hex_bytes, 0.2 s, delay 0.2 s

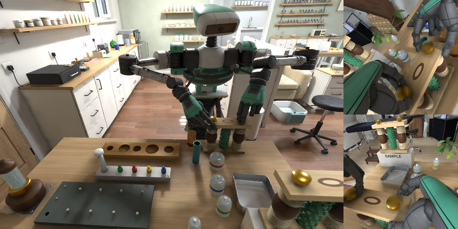R 151 379 572, 70 71 -4, -5 -1 -100, 52, tips 15 13 124, 24 80 126, 7 80 125, -10 43 56, -22 42 51. L 277 360 567, 0 100 0, 56 0 83, 21, tips 17 -28 124, 24 -65 125, 6 -63 125, -10 -42 56, -22 -42 51. Base. Camera 530, -1 51 86, 100 2 0

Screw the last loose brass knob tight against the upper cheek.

8008008008008008009BA8008008008008008008008008008008008008008008007FE8017F580B7F2A8FF047F380680B800800800800800800800800800800800800800800800
